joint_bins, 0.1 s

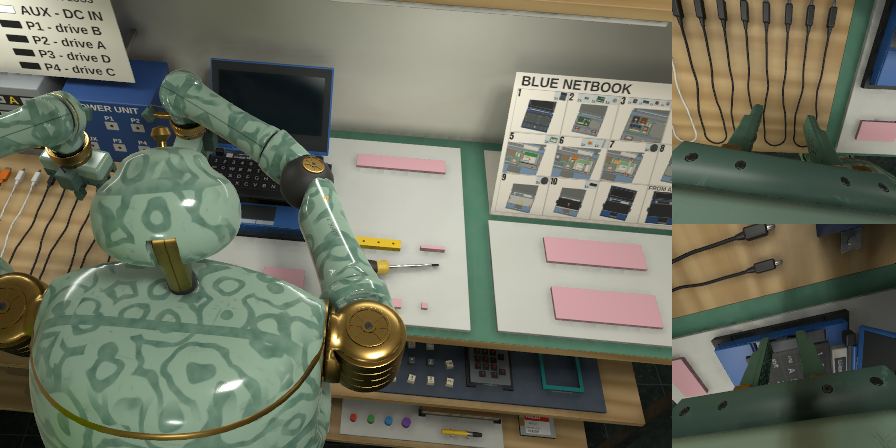R joints 101 -16 -76 49 121 -124 17, 554 115 909, -1 0 -100, 100 -1 -1, 31. L joints 120 66 -88 129 143 -120 95, 417 272 970, 6 0 -100, -18 -98 -1, 52. Torso joints 208. Base. Camera -251 -205 1842, 60 2 -80, 8 -100 3

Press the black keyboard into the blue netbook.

128 126 128 125 127 129 127 3 128 128 128 128 128 128 128 120 128 128 128 128
